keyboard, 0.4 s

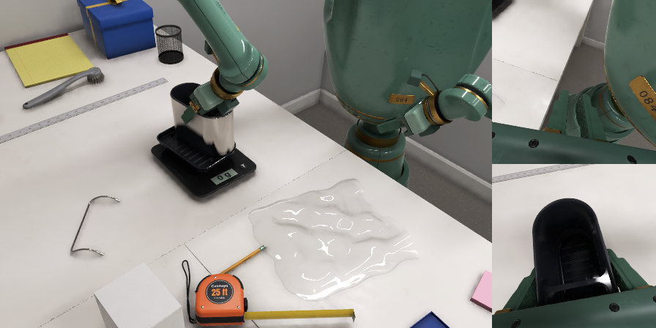R -94 573 861, -44 77 46, 71 -1 71, 82. L 328 614 859, -54 68 50, 69 0 73, 16. Camera 705, 0 65 76, 100 -1 0

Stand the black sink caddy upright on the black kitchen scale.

R> d1 f18 x10
